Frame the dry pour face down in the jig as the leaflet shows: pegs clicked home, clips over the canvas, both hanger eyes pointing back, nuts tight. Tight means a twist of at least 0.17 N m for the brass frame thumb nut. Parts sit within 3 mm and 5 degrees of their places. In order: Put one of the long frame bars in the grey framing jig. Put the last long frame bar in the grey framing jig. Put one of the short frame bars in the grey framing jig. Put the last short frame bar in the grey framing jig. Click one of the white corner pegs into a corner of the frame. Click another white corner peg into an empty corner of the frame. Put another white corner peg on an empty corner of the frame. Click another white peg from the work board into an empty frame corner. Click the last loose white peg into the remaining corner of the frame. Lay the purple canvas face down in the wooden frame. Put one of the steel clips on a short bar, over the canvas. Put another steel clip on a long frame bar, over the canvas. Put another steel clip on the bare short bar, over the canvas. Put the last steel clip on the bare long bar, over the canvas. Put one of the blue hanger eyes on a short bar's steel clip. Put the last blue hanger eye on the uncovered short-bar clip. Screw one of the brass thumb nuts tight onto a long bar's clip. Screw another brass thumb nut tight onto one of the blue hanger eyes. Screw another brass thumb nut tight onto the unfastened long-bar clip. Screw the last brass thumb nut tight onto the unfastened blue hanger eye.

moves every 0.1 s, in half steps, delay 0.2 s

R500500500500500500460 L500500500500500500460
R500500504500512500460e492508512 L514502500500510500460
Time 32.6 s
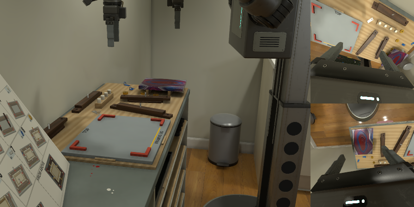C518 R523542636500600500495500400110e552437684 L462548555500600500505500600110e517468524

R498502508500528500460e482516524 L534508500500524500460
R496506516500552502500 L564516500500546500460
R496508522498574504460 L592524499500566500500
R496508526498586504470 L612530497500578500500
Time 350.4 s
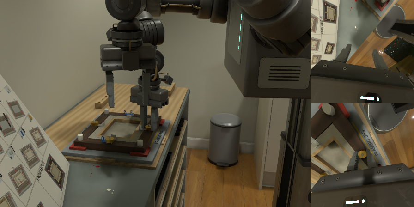C518 R494607502500600500580500439024e478513555 L483562430500600500598500522064e497469375

hold
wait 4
R502498500500500500510
R502498500500500500506
hold
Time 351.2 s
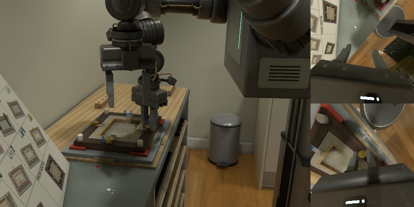C518 R494607502500600500572500431024e478513555 L483562430500600500598500522064e497469375

R500498500
R500500500500478500500
R500500500500436500500e500488496
R500500500500404500500
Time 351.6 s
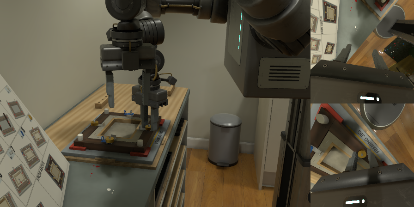C518 R494606502500600500572500431030e478513555 L483562430500600500598500522064e497469375

R500498500500392500500
R500500500500390500500
R500500502500390500500e500484498
R500500502500392500500
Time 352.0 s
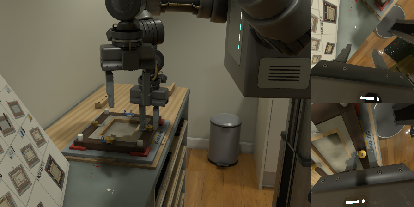C518 R494606502500600500598500481030e478511554 L483562430500600500598500522064e497469375

R500500500500392500500
R500500500500392500500
R500498500498390500500e502482496
R502498500498390500500
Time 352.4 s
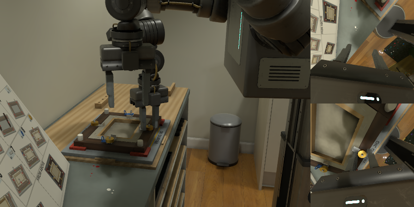C518 R494606502500600500583500555030e478508553 L483562430500600500598500522064e497469375

R502500500500390500500
R500500500500392500500
R498500500500392500500
R500500500500392500500e502484492
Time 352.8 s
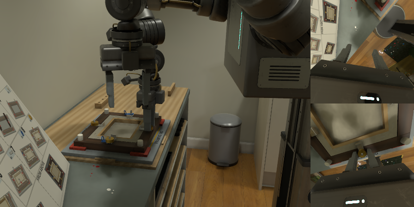C518 R494606502500600500520500598030e478506552 L483562430500600500598500522064e497469375

R502500500500390500500
R502498500500390500500
R500500500500390500500
R500500502498392500500e504486492
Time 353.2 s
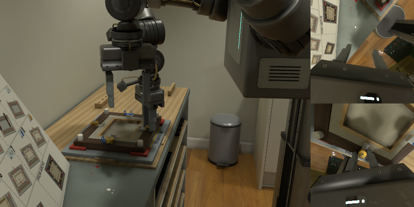C518 R494606502500600500438500578030e479503550 L483562430500600500598500522064e497469375

R500500500498392500500
R500498500500390500500
R500500500500390500500
R500500500500392500500
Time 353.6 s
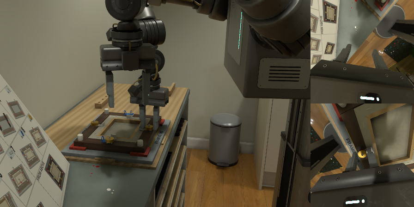C518 R494606502500600500403500523030e479500549 L483562430500600500598500522064e497469375

R500500500500390500500e502486492
R500500500500390500500
R500500500500390500500
R500500500500414500487
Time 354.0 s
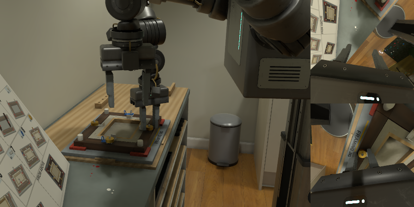C518 R494606502500600500415500448030e480498548 L483562430500600500598500522064e497469375

R500498500500458500500
R500500502500488500500
hold
R500500500500524500500
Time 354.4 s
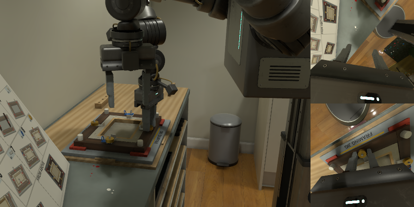C518 R494606502500600500457500410030e480497547 L483562430500600500598500522064e497469375

R500500500500564500500e500502500
R500500500500596500493
R500500500500608500500
R500500500500610500500
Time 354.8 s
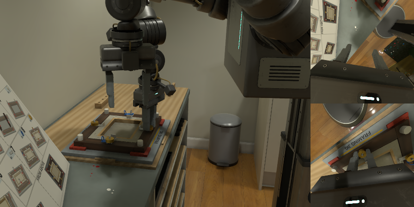C518 R494606502500600500441500419024e480497547 L483562430500600500598500522064e497469375

R500500502500610500500e498510508
R500500500500608500500
R500500500500610500500
R500500500500610500500
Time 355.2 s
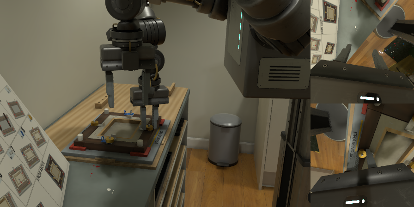C518 R494606502500600500401500483024e479499549 L483562430500600500598500522064e497469375

R502500500500610500500e498510506
R502500500500608500500
R502500500500608500500
R502500500500608500500
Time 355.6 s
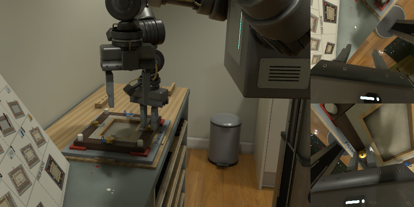C518 R494606502500600500418500558023e479502550 L483562430500600500598500522064e497469375

R502500500500608500500e498510508
R502500500500610500500
R502500500500610500500
R502500500500610500500e498510506
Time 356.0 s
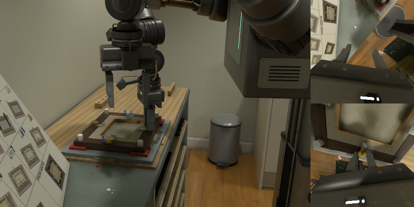C518 R494606502500600500491500600023e478505552 L483562430500600500598500522064e497469375

R500500500500608500504
R500500500500610500500
R500500500500608500500
R500500500500610500500e500508502
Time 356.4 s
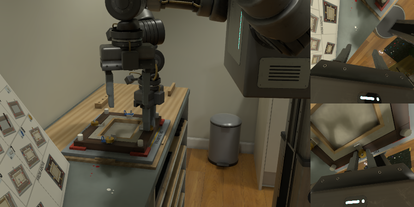C518 R494606502500600500563500578023e478508553 L483562430500600500598500522064e497469375

R500500500500610500500
R500500500500610500500
R500498500500610500500
R500498500500610500500e500506502
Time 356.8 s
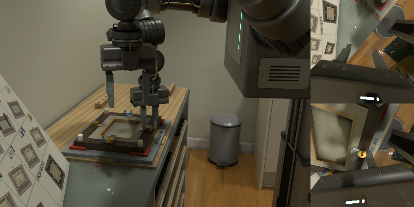C518 R494606502500600500599500511023e478510554 L483562430500600500598500522064e497469375

R500498500500608500500
R500498500500586500500
R500498500500546500500
hold
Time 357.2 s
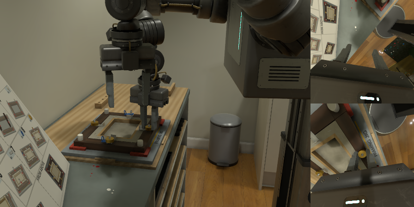C518 R494606502500600500585500447023e478512555 L483562430500600500598500522064e497469375

hold
hold
R500498500500500502510
R500498500500500502507
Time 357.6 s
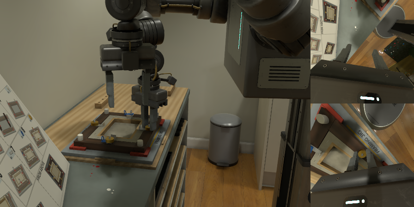C518 R494606502500600500572500431023e478512555 L483562430500600500598500522064e497469375

R500498500500500500500
R502500500
R502500500500476500500
R500500500500436500500
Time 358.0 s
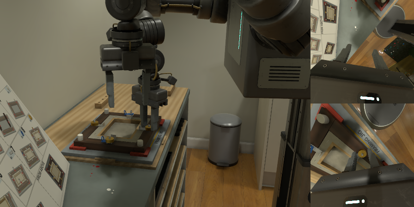C518 R494606502500600500572500431030e478512555 L483562430500600500598500522064e497469375

R500500500500404500500
R500500500500394500500e500488498
R502500500500390500500
R500500500500390500500e500482496
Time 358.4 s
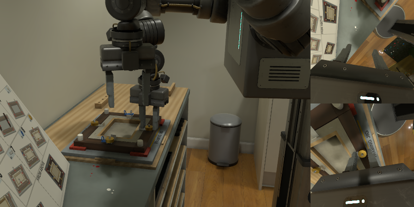C518 R494606502500600500598500481030e478511554 L483562430500600500598500522064e497469375

R500500500500390500500
R500500500500390500500
R500500500500390500500
R500498500500392500500e502484492
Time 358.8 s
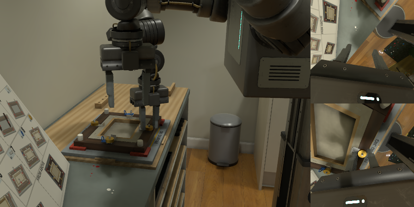C518 R494606502500600500583500556030e478508553 L483562430500600500598500522064e497469375

R500500500500390500500
R502500502500392500500
R500500500500390500500
R500500500500390500500e502484492
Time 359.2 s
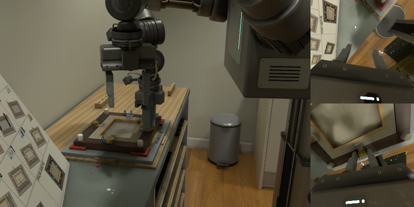C518 R494606502500600500530500595030e478506552 L483562430500600500598500522064e497469375

R500500500500390500500
R502498500500390500500
R500498500500390500500
R500500500500390500500e500486498
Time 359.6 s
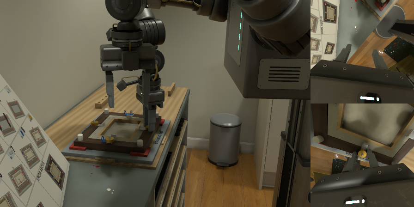C518 R494606502500600500455500589030e479504551 L483562430500600500598500522064e497469375

R500500502500390500500
R500500500500392500500
R500500500500392500500e502486494
R500500500500390500500
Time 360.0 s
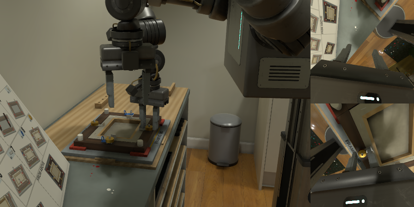C518 R494606502500600500405500532030e479501550 L483562430500600500598500522064e497469375

R500500500500392500500
R500500500500390500500e504486490
R500500500500390500500
R500498500500390500500
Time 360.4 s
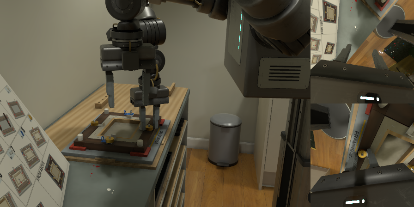C518 R494606502499600500410500457030e479499548 L483562430500600500598500522064e497469375

R500498500500416498487
R500500500500458498500
R500500500500488500500
hold
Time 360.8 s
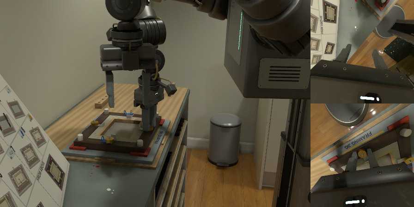C518 R494606502500600500457500410030e480497547 L483562430500600500598500522064e497469375

R500500500500524500500
R500500500500564500500e498504504
R500500500500596500493
R500500500500608500500
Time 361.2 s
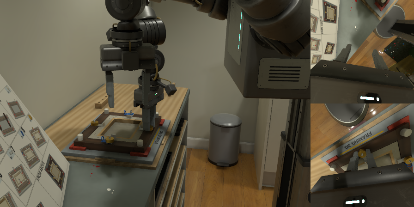C518 R494606502500600500441500420023e480497547 L483562430500600500598500522064e497469375

R500500502500610500500e498510508
R500500502500608500500
R502500500500608500500
R502500500500608500500
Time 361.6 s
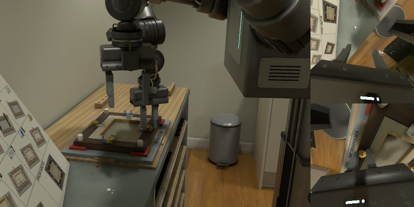C518 R494606502500600500403500475023e479499548 L483562430500600500598500522064e497469375

R502500500500610500500e498510506
R500500500500610500500
R500500500500610500500
R500500500500608500500
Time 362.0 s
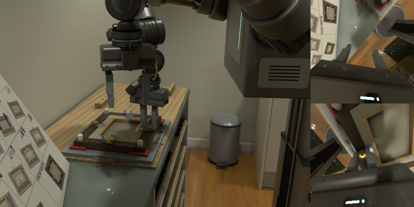C518 R494606502500600500413500549023e479501550 L483562430500600500598500522064e497469375

R500500500500610500500e498508506
R500500500500610500500
R502500500500610500500
R502498500500610500500
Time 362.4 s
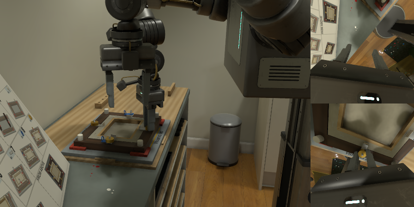C518 R494606502500600500472500596023e479504551 L483562430500600500598500522064e497469375

R502498500500608500500e500508502
R500498500500610500500
R500498500500610500500
R500498500500610500500
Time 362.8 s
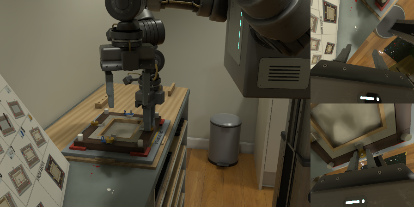C518 R494606502500600500556500583023e478507553 L483562430500600500598500522064e497469375

R500500500500610500500e498508506
R500498500500610500500
R500498500500612500504
R500500500500612500500
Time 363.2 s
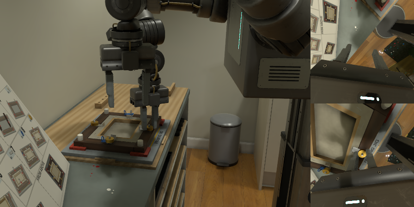C518 R494606502500600500598500521025e478509554 L483562430500600500598500522064e497469375

R500500500500588500500
R500500500500546500500
hold
hold
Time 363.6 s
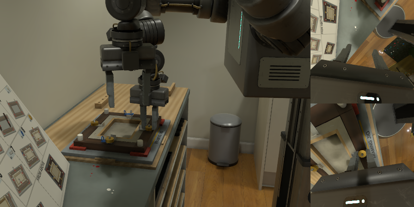C518 R494606502500600500594500465023e478512555 L483562430500600500598500522064e497469375

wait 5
R500502500
hold
hold
R500502500500544500500e500502500
R500502500500580500500
R500502500500566500500
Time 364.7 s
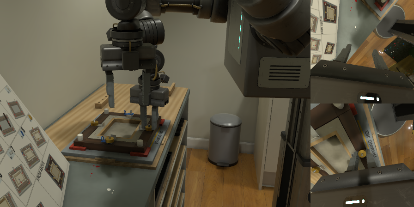C518 R494606502500600500593500463023e478512555 L483562430500600500598500522064e497469375

R502502502500528500500
hold
hold
R502500500500500500510
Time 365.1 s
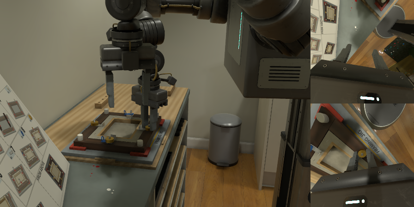C518 R494606502500600500572500431024e478513555 L483562430500600500598500522064e497469375

R502500500500500500508
hold
hold
R500500500
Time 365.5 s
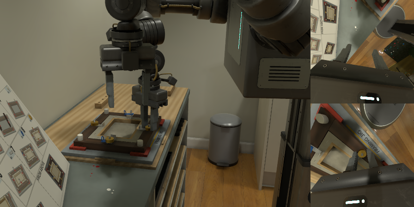C518 R494606502499600500572500430032e478513555 L483562430500600500598500522064e497469375

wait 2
R500480502e502478500
R498460506500500500506e504450504
R492446522500506500500e508436524
R486448544500514500500
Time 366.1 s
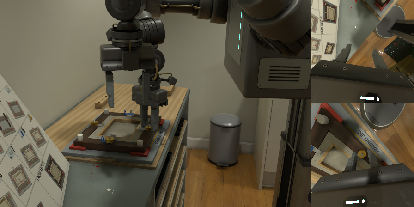C518 R494604502500600500572500430032e478508555 L483562430500600500598500522064e497469375

R473466576500522500500
R463488602500528498500
R459504620500534498500
R457512626500536500500
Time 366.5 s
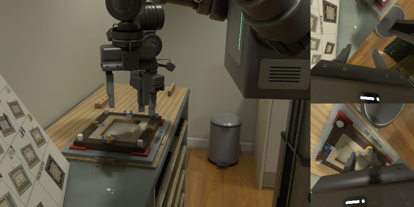C518 R490595513499600500564501423038e481501571 L483562430500600500598500522064e498469375

R457514626500536500500e545508618
R455514626500538500500e551508610
R455514624500538500500e553510598
R455516626502538500500e555510592
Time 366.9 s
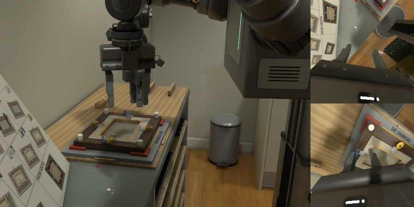C518 R482597536500600500545500411038e487503591 L483562431500600500598500522064e497469375

R455514628502538500500
R455514628500536502500
R455514626500536502500
R457514626502538500500e540512544
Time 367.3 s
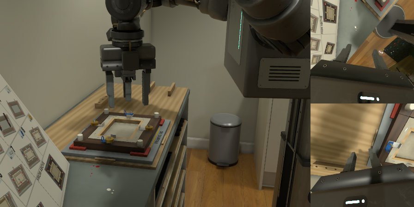C518 R471601565500600500516500401038e501506613 L483562430500600500598500522064e497469375

R455512624502538500500e530506530
R453514626502536502500e526508526
R453514626500536502500e518512518
R455514624500536500500
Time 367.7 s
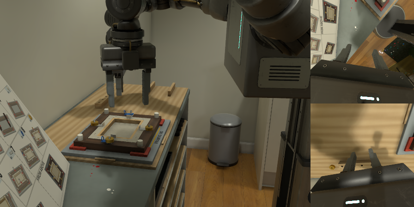C518 R461604591500600500489500401038e508509621 L483562430500600500598500522064e497469375

R457514622502536500500
R459512612502534502500
R467508586502526502500
R478506554502516500500
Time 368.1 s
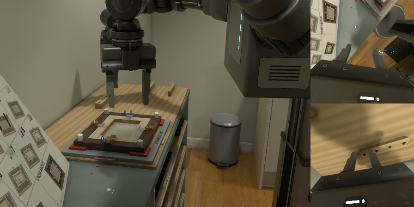C518 R453606613501600499468499405038e508511622 L483562430500600500598500522064e497469375

R488502524502508500500
hold
hold
hold
